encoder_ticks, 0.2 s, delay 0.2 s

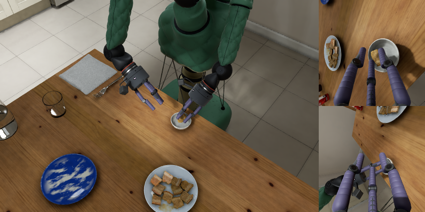R joints 92 11 18 113 78 61 59, 224 -592 181, 85 0 -53, -32 -79 -52, 38. L joints -56 76 17 63 67 26 44, 281 -508 62, -22 -67 -71, -78 55 -29, 31. Torso joints 211. Camera 672 -1105 1000, -41 48 -78, 76 65 0
3096,2169,2249,3335,2930,2746,2718,38,1413,2910,2246,2770,2810,2339,2552,31,211

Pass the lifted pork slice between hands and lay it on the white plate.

3073,2111,2283,3415,2980,2722,2656,45,1447,2918,2156,2820,2753,2419,2982,29,211
